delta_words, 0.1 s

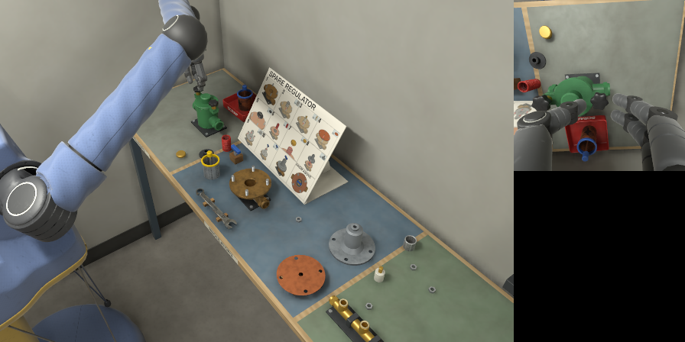R -254 1058 1638, 0 100 0, -48 0 88, 43, tips 0 -34 176, 15 32 178, -15 31 178. Base. Camera 1233, -2 68 73, 100 2 0

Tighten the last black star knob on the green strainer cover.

R up 13 near 1 tipaway 6 ccw 3 tipright 2 open 34t500480500i500521500m500521500 B500500500
